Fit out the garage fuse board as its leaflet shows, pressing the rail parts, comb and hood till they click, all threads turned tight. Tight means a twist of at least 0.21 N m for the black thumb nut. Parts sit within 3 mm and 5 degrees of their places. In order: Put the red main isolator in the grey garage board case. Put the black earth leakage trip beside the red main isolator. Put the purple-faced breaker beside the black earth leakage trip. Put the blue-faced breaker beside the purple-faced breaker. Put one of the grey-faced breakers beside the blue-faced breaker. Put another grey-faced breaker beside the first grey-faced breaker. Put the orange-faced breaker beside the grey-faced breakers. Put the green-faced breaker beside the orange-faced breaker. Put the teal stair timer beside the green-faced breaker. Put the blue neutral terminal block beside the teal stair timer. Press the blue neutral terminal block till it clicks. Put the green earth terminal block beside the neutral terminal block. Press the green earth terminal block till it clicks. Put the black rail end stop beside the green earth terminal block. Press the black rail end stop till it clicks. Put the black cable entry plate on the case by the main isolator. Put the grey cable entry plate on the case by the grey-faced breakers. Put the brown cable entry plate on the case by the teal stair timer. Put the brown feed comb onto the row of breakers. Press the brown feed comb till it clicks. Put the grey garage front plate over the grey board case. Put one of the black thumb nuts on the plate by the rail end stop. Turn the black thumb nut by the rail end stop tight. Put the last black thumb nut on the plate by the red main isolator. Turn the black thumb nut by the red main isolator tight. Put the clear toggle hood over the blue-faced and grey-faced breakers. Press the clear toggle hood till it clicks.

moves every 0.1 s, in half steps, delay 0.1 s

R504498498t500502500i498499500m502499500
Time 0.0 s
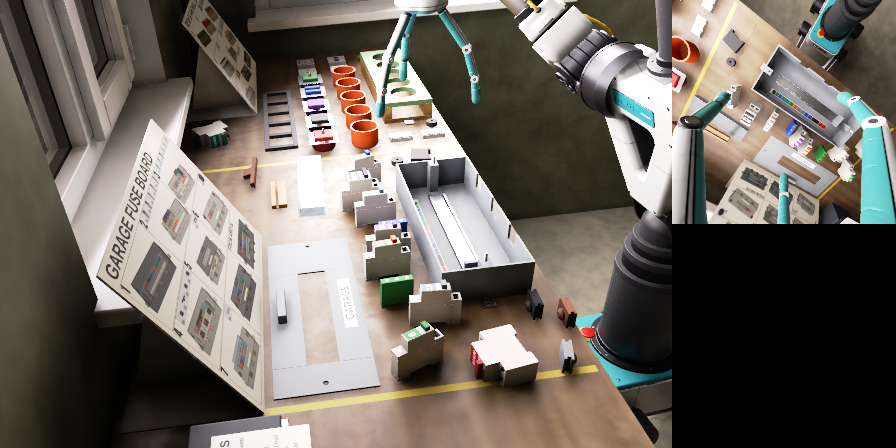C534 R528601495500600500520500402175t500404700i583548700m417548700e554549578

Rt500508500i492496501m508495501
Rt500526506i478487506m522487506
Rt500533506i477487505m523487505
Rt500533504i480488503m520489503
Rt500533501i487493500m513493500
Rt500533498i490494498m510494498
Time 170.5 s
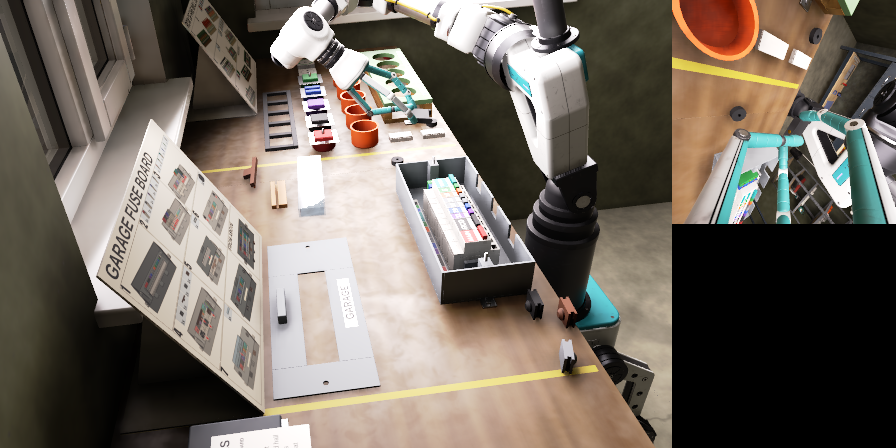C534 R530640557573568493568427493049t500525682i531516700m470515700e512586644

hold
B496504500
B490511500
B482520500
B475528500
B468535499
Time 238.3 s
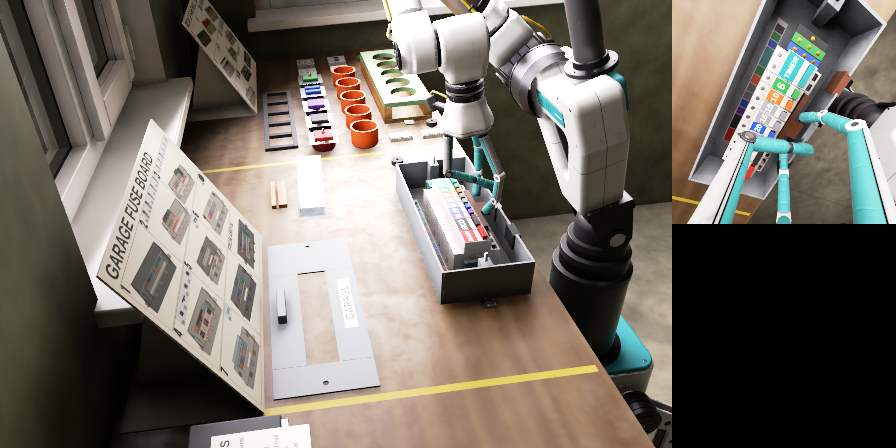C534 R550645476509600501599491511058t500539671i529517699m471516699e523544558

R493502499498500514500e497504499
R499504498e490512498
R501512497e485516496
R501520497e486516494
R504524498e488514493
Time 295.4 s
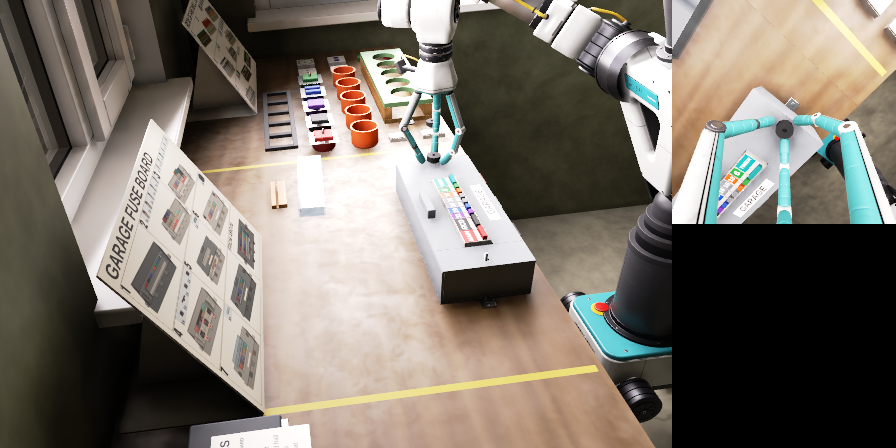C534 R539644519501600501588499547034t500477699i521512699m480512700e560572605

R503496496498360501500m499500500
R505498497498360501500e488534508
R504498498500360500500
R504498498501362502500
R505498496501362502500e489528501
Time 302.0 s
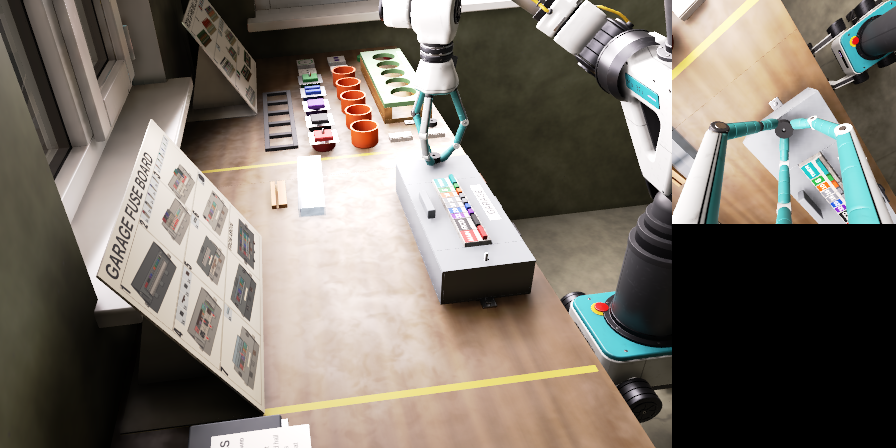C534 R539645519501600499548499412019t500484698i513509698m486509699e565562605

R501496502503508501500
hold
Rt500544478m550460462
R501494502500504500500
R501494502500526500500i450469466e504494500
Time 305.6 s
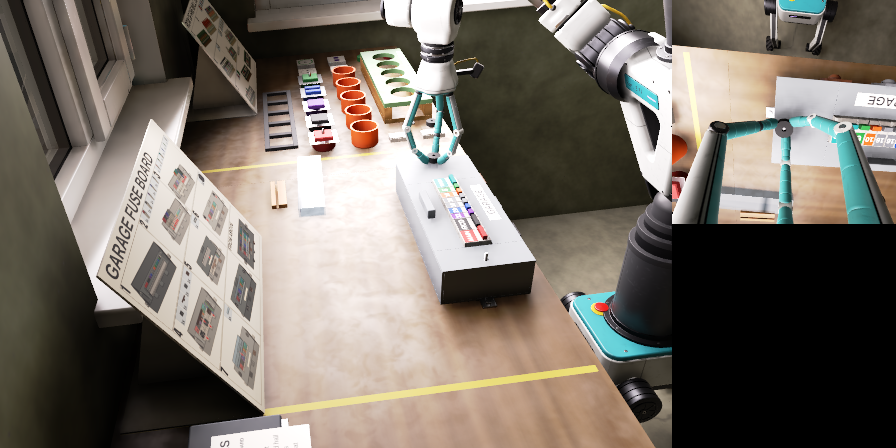C534 R539645519500600499469499405020t500484698i516507698m489511699e570554602

R504496500500458500500t500499500i500501500
R503496501500424500500t500498500i501501500m498500500
R502498499502394499500t500498500i501500499m499500500e478534510
R500498500502374499500t500497500i502499499m499501499
R502498499500368500500t500499500
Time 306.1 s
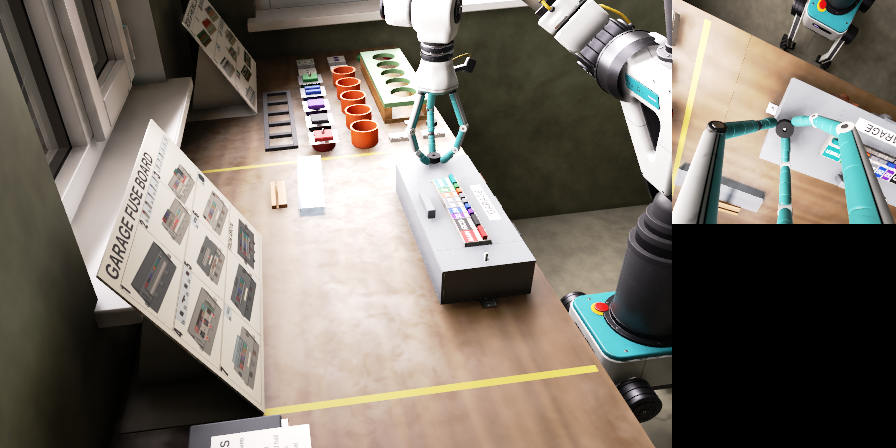C534 R539644520500600499520499402027t500480698i518509699m485512699e567560604

R501498497500366500500t500501500e478540509
R501498497500372500500t500501500
R501496497501410502500
hold
hold
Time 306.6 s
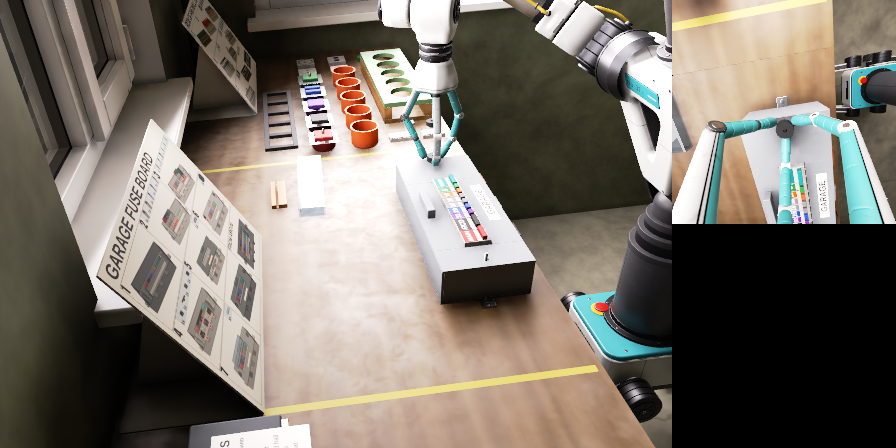C534 R539645519501600500587499451028t500480698i519509698m484513698e563566605

R502498499500498500500
Rm501500500
hold
Rt500499501i499502501m497498501
R504498498t500501501i497501501m497498501
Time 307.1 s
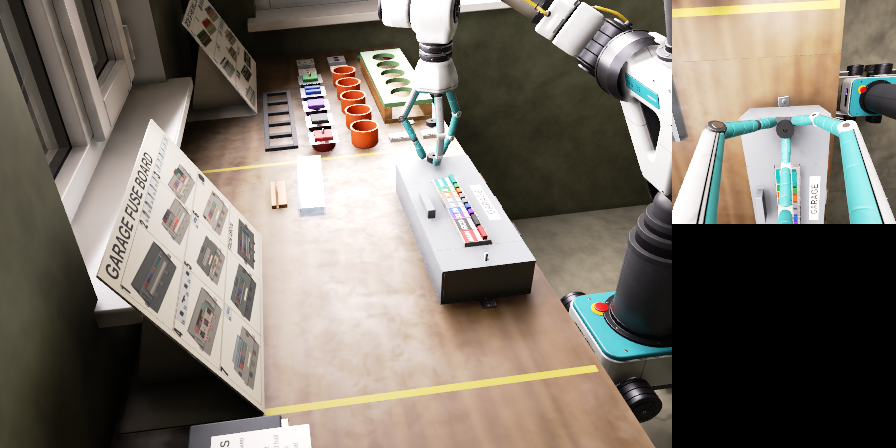C534 R539644520501600500590499456028t500480698i519509698m484513699e563566605

Rt500502501i497500501
R504498498500502500500t500503500i496498500
Rt500504500i496498500
Rt500511497i486492495m515491495
R501498497500502500500t500522491i471483486m530483487
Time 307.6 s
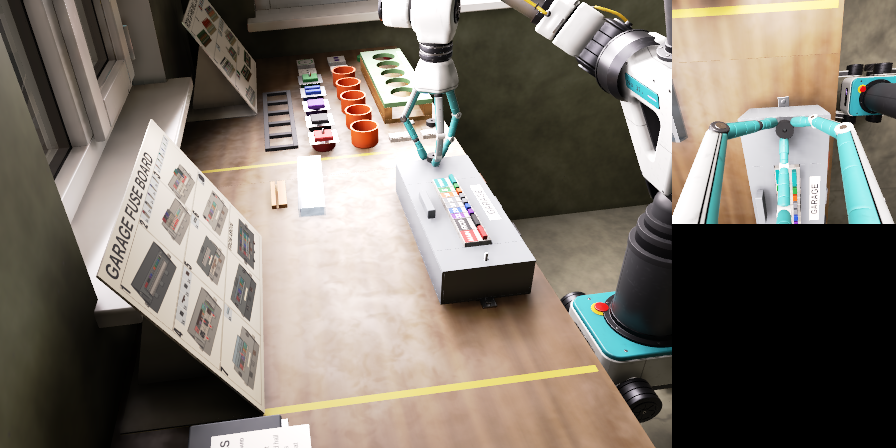C534 R539644520501600500589499455025t500483699i516509700m481511699e563566605

R501498497500506500500t500523490i470483485m530483487
R501496497501510502500t500525490i467481483m532482485
R503496496501522502500t500529488i461478479m538478481
R503496496501532502500t500534484i455474473m545474474
R503496496500526500500t500538481i450472468m549471469
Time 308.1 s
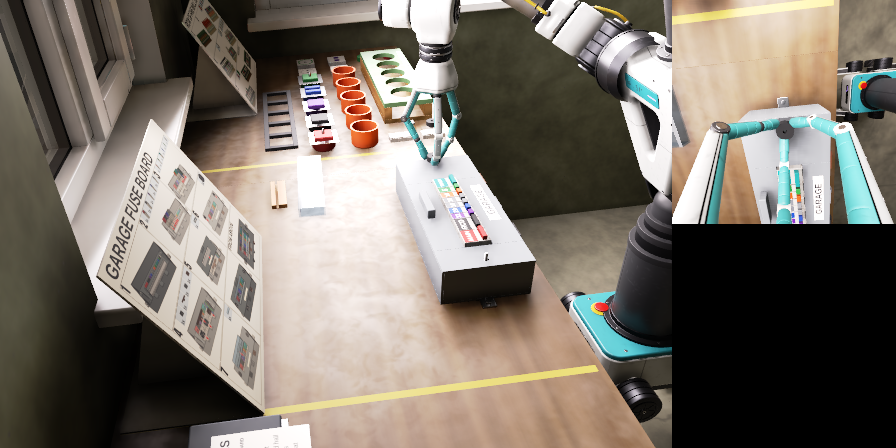C534 R539645520500600500586500449020t500486698i514507699m485510698e563566605

R503496496500514500500t500537482i450475469m547470471
Rt500529487i457481477m537474479
Rt500533484i452479472m542470474
Rt500538482i447476467m547467469
R504496498500502500500t500542478i442474461m552464463
R504494498500518500500
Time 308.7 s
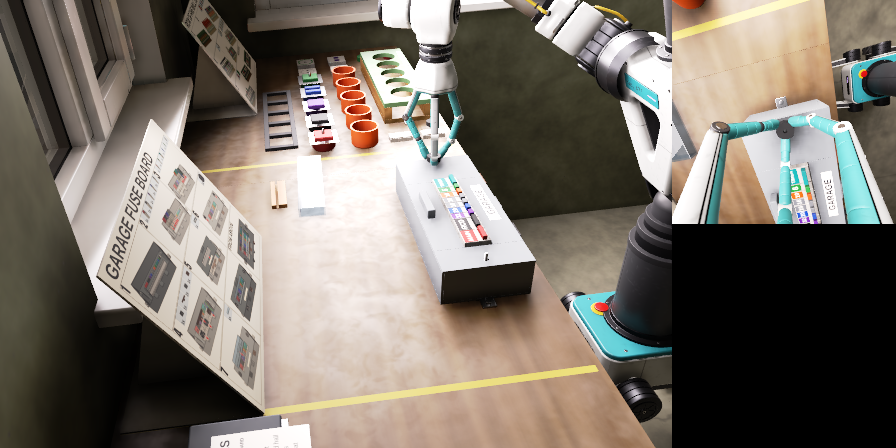C534 R539645520501600500579500439019t500486697i515505698m486511698e564565605

R504494498500532500500e506490499
R503494496501528502500i442475462m551463463
Rt500535484i447481470m543465471
Rt500532486i449484473m539465474
Rt500537482i444482467m543462469
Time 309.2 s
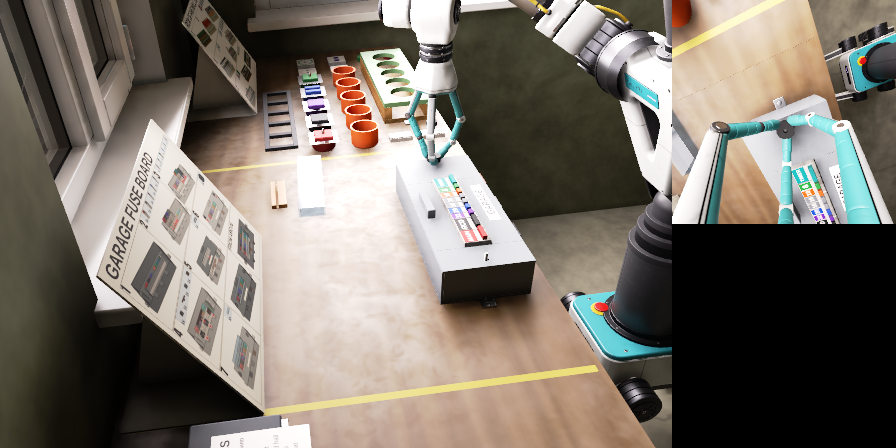C534 R539645520500600500569500428018t500487697i516503698m487513698e565563604

R504496498500500500500t501541479i439480461m548459463
R503496496500504500500m548458463
R503494496500518500500t501541479i439481461
R503494496500532500500t501541479i438482461m547457463
R504494498500528500500
Rt501540479i437484461m546455462
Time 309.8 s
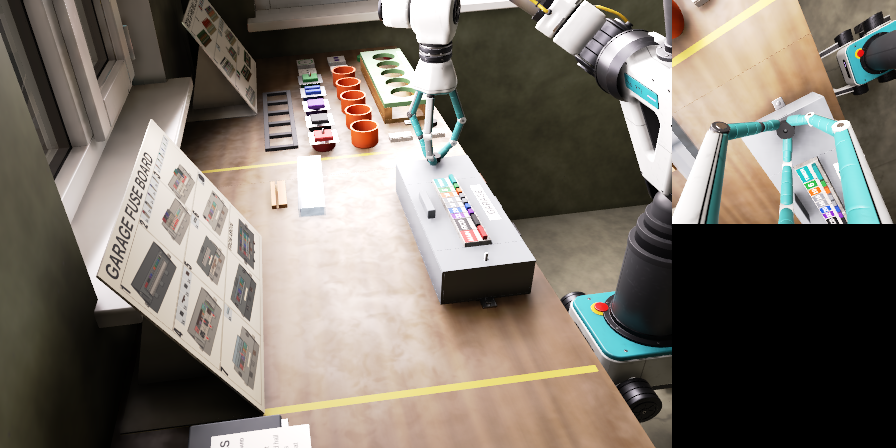C534 R539645520501600500560499420018t500487697i515502698m488514698e565563604

Rt501540479i437486461m545453462
hold
Rt501540480i437488462m545451461
R503494496500504500500
R503494496500520500500t501540480i436489462m544450462
R503494496501534502500
R503494496501530502500t501540480i436491462m543448461
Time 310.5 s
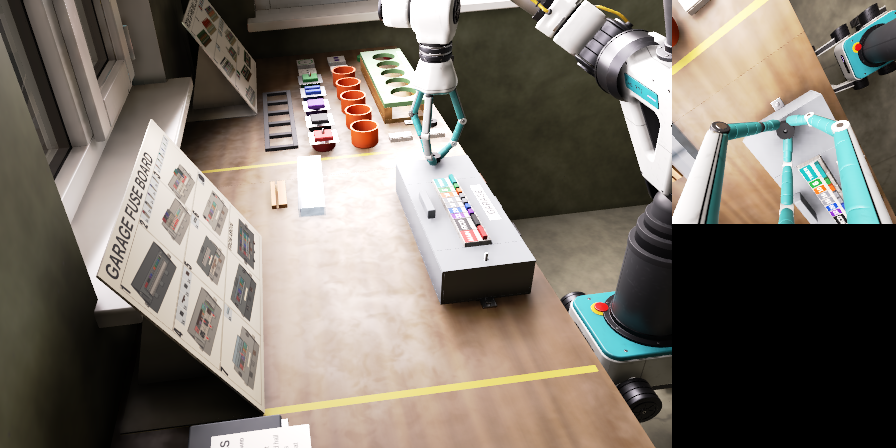C534 R539645520501600500555499416018t500487696i515502698m488514698e565562604

Rt501540480i435493462m541447461
Rt502540480i436495463m539445462
Rt502539481i436496464m538445463
Rt502538481m537445463
R505494497500506500500t502538482i437496465m536446464
R505494497500520500500t502538482
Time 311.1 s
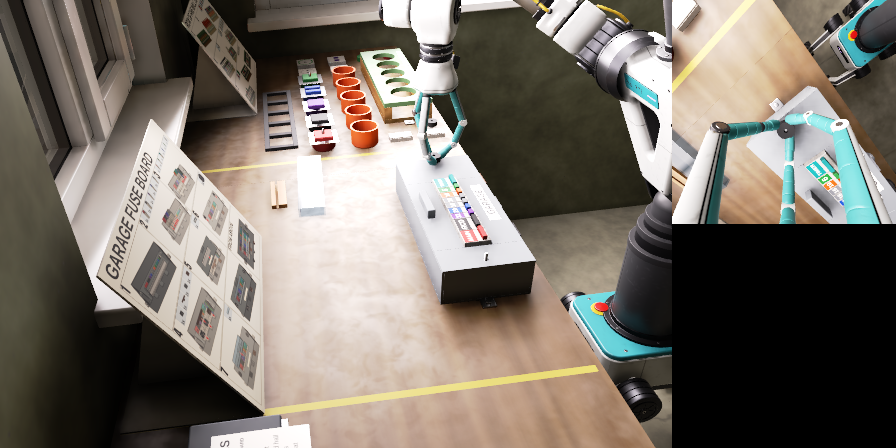C534 R539645520500600500544500410018t500487696i516500698m491516697e566561604

R505494497500532500500t502538482
R505494497500530500500t502537482m535445465
Rt502537483i437498466
Rt502536483m531445467
R507494497t502535483i438500467
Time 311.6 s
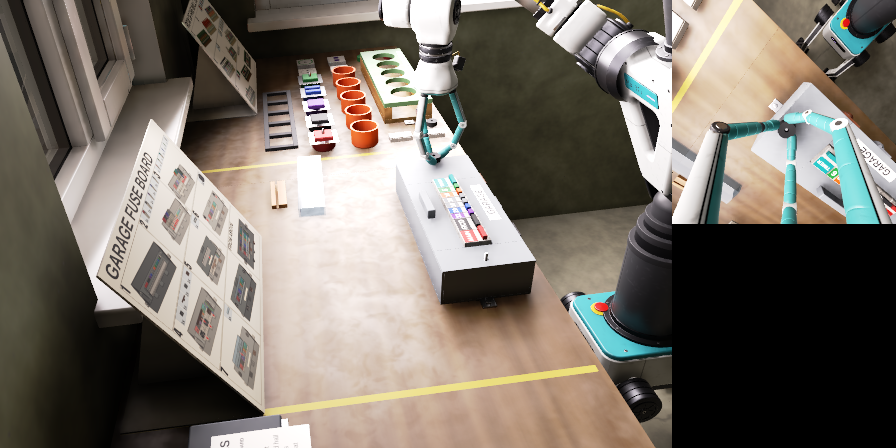C534 R538645520500600500529500404019t500487696i517497697m495517697e566560604

Rt503534484i438501468m528445469
Rt502526489i450498477m525458478
Rt501509497i484497495m510488495
Rt500499500i501500500m500501500
Ri501501500m499501500
Rt500499500i501502500
Ri501502500m498500500
Rt500496500i505506500m493501500
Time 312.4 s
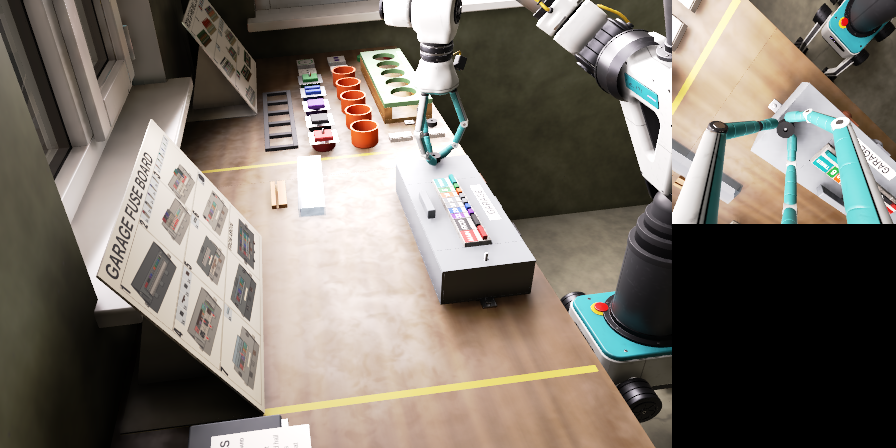C534 R539644520500600500529500404025t500483697i519497698m493519697e567560604

Rt500489501i506511501m487499501
Rt500487502i504512502m487497502
Rt500494501i502509501m491496501
Rt500500501m496497501
Ri500503500m498498500
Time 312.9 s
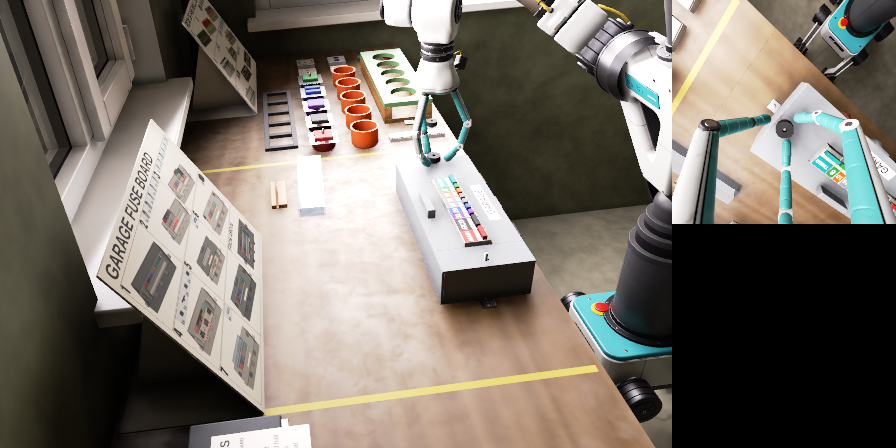C534 R539644520500600500529500404043t500470699i524511699m478516699e567560604

hold
Rm499500500
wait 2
R502480504500494500500
R503462512500484500500
R507452532500460500500e518500533
R512458552500438500500
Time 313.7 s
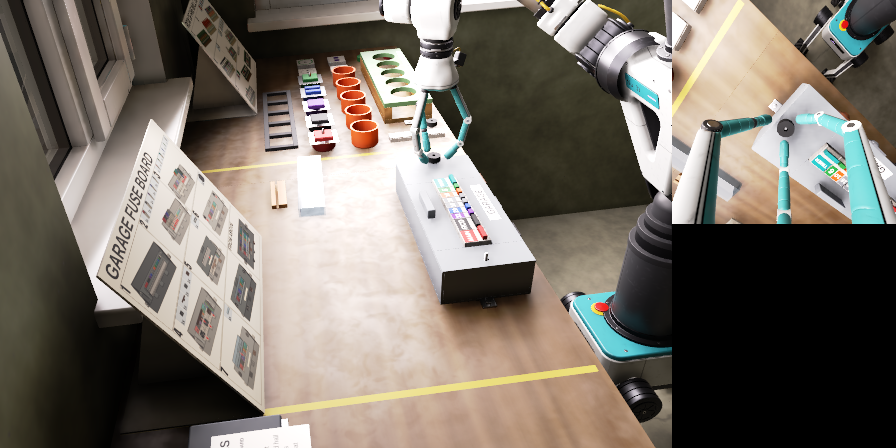C534 R539642521500600500532500405043t500472699i524514699m476514699e567560605

R512474567500420500500
R513486574500412500500
R512494576500408500500
R514496575501406502500e526542567
R514498575503406501500e529538566
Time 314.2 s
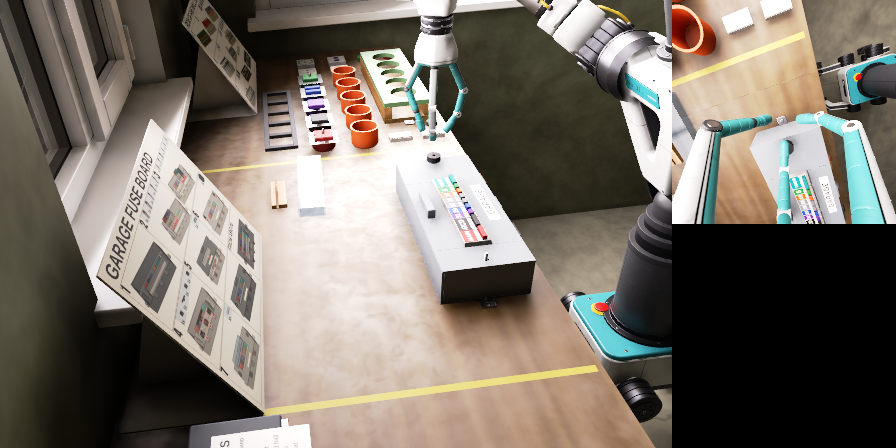C534 R541636537500600499583499445043t500472699i524514699m476514699e573567622

R514498575503406501500
R513498574502408499500
R514498575500408500500
R512498576500408500500e538544557
R514496575500406500500e542542555
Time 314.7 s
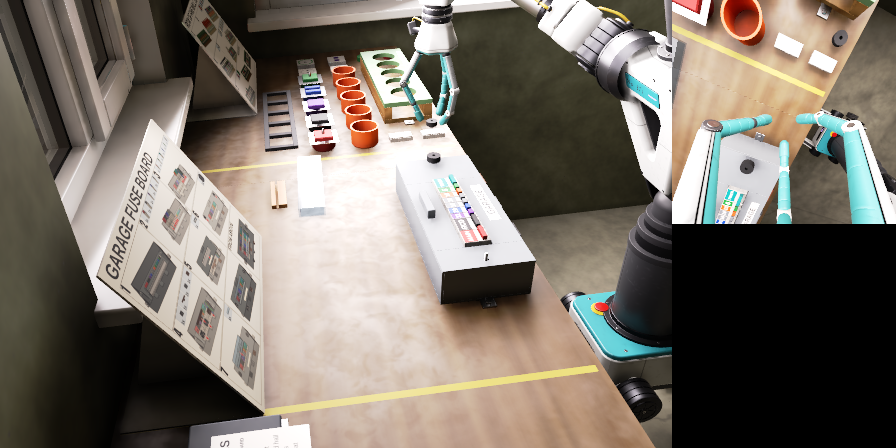C534 R543637552500600499600500506043t500472699i524514699m476514699e579574633

R513496574503406501500e543540553
R513498574503406501500e544542550
R512498576501408502500e547544546
R514498575500408500500e548544545
R514498575500406500500e549542541
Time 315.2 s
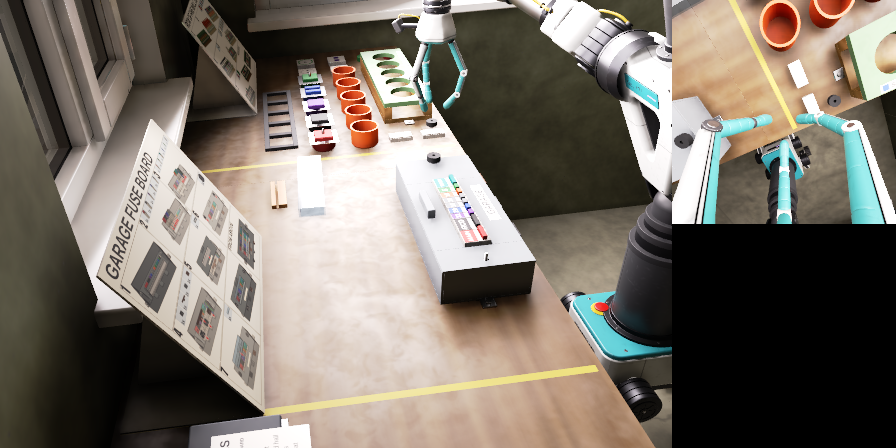C534 R546637570500600500571500570043t500472699i524514699m476514699e589583645

R513502574502406499500
R512510576503406501500
R514520575503408501500
R512540572500412500500
R511558564500420500500
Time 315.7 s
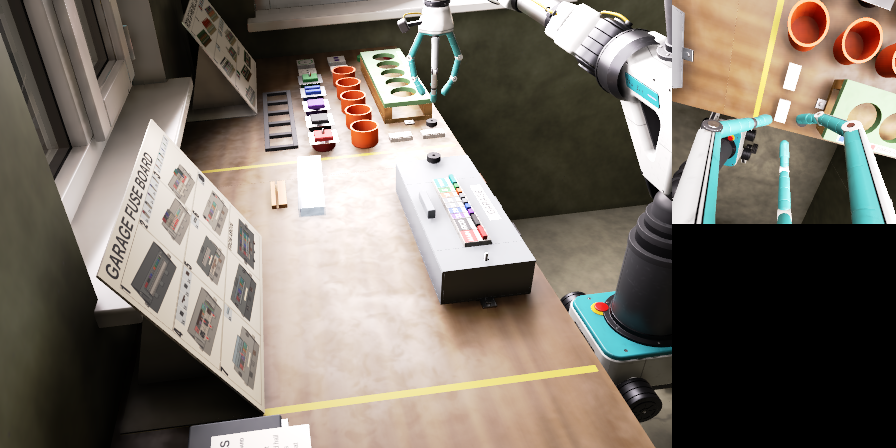C534 R548639589500600500500500600043t500472699i524514699m476514699e603595656

R509566547500440500500
R508564530503460501500
R506550513502480499500
R502536504
R502520499500498500500
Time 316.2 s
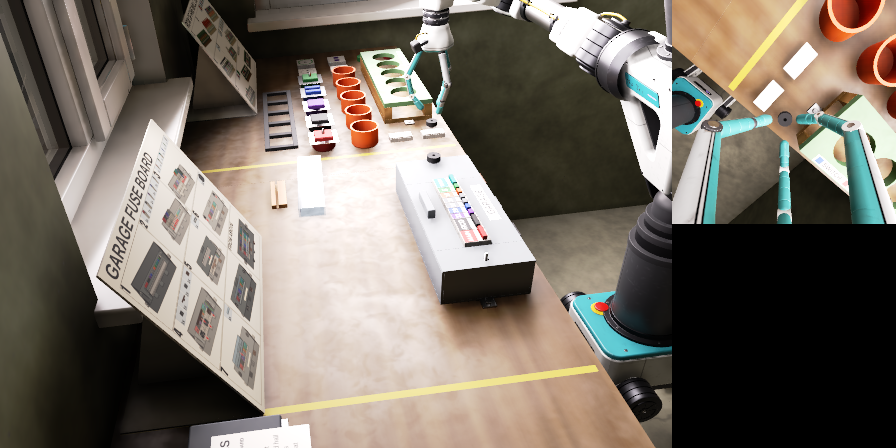C534 R550652598500600500465500594043t500472699i524514699m476514699e609602659

R502510499
hold
hold
hold
hold
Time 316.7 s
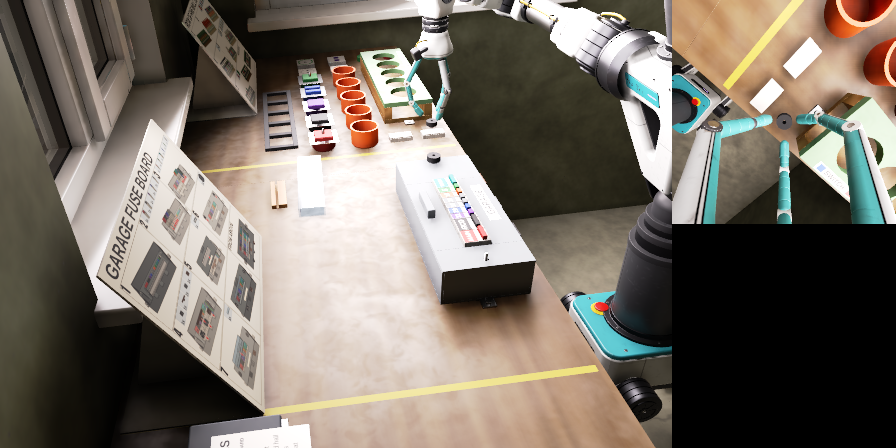C534 R549655598500600500464500593043t500472699i524514699m476514699e610603659

hold
R501496497
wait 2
R500510496501498502500
R500522496
R501530497
R502528499
hold
